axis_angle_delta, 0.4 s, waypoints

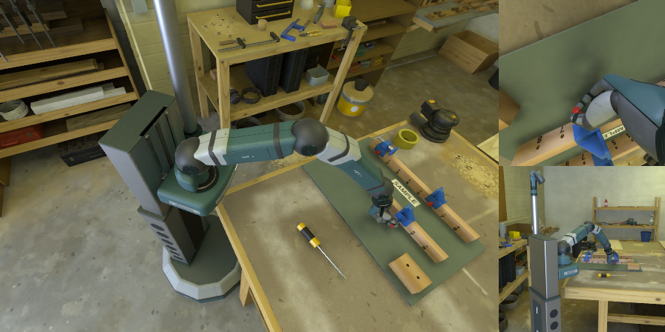R 777 162 41, 87 -14 -47, -39 39 -83, 4, tips 16 32 124, 17 57 125, 7 45 63. Base. Camera 346 -388 915, -16 56 -81, 94 34 5

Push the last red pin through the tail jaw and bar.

position: 0.3 0.7 -0.1; rotation: -0.11 0.99 0.03 0.5; gripper: 0.0; thumb: 0.2 1.1 -0.3; index: 0.1 -1.0 -0.3; middle: 0.0 0.0 0.0
base: 0.0 0.0 0.0
